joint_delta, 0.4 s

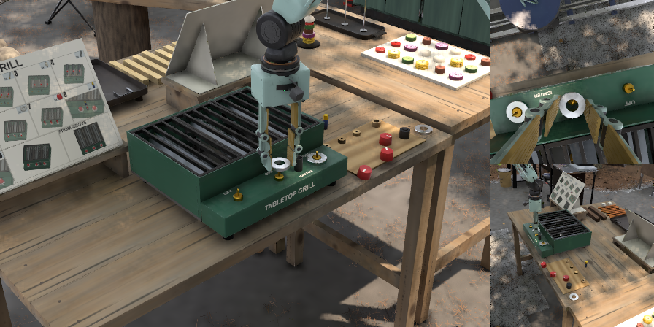R joints -16 36 111 0 33 36, 711 195 150, 0 0 -100, 34 94 0, 52. Torso joints 148. Base. Camera -402 1243 1043, 66 -55 -51, -65 -76 -2

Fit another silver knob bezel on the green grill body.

R499513503499484501490 B500500500
